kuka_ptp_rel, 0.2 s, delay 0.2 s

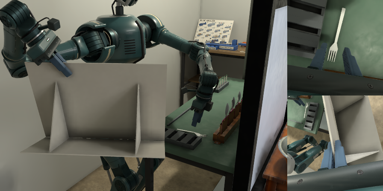R joints 118 108 -76 87 -64 115 -30, 259 -557 392, 37 46 -81, 48 -84 -26, 3. L joints 74 2 -91 63 87 -87 -118, 460 -33 66, -21 1 -98, -2 100 2, 35. Torso joints 410. Base. Camera 915 -1136 623, -52 78 -34, 84 55 -1

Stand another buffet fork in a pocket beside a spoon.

R: GRIP(0.0)
L: PTP_REL {A1 -0.04, A2 -0.06, A3 -0.02, A4 -0.08, A5 -0.03, A6 0.03, A7 -0.01}
